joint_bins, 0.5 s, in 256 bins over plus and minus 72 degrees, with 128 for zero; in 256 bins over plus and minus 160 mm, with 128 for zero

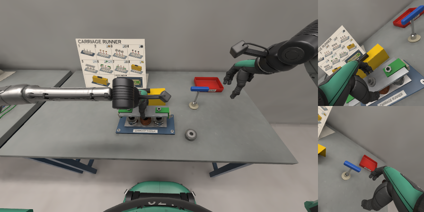R joints 41 56 -15 129 49 -102 46, 465 -267 1020, 0 0 -100, 99 -15 0, 66, tips 15 6 125, 24 87 126, 7 88 125, -10 41 66, -21 39 59. L joints 92 47 -94 132 45 -84 89, 429 76 918, 1 -1 -100, -100 -1 -1, 52, tips 15 -12 125, 24 -79 125, 7 -79 125, -10 -42 56, -22 -41 51. Torso joints 240. Base. Camera 139 2 1288, 65 2 -76, 2 -100 0

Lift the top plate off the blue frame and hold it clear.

128 128 128 128 128 128 128 176 128 128 128 128 128 128 128 128 128 128 128 128 128 128 128 134 142 132 134 137 130 119 99 128 128 128 128 128 128 128 128 128 128 128 128 128 128 128 128 128 128 128
